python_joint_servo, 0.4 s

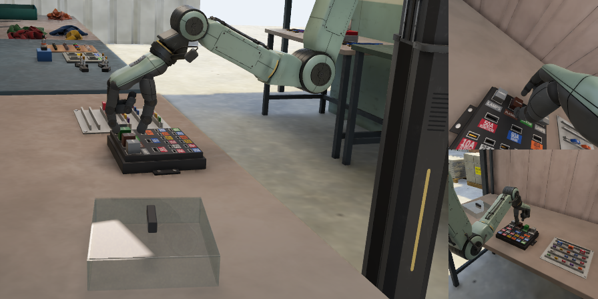R joints -24 10 105 -5 -77 8, 600 228 933, 4 1 -100, 96 26 4, 20, tips 19 29 149, 20 84 150, 8 53 88, -13 48 79. Torso joints 725. Base. Camera 414 1462 1269, -2 -96 -29, -100 1 6
arm.servo_j([-0.412, 0.180, 1.832, -0.093, -1.336, 0.135])
arm.gripper.move(0.020)
arm.move_thumb(0.019, 0.029, 0.149)
arm.move_index(0.020, 0.084, 0.150)
arm.move_middle(0.008, 0.053, 0.088)
arm.move_ring(-0.013, 0.048, 0.079)
torso.move(0.725)
base.move(0.000, 0.000, 0.000)

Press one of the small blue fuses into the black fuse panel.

arm.servo_j([-0.277, 0.143, 1.899, -0.021, -1.350, 0.027])
arm.gripper.move(0.008)
arm.move_thumb(0.020, 0.040, 0.147)
arm.move_index(0.021, 0.074, 0.148)
arm.move_middle(0.008, 0.052, 0.088)
